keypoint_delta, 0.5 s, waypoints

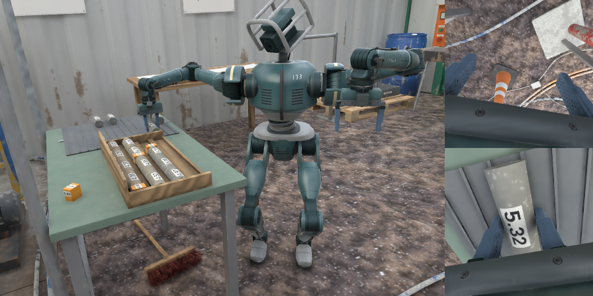R -363 480 1533, 0 100 1, -89 1 -46, 42. L 406 344 995, 0 100 0, 98 0 -21, 110. Base. Camera 507, -2 37 93, 100 5 0

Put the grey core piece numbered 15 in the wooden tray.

R500464497491501495509500505
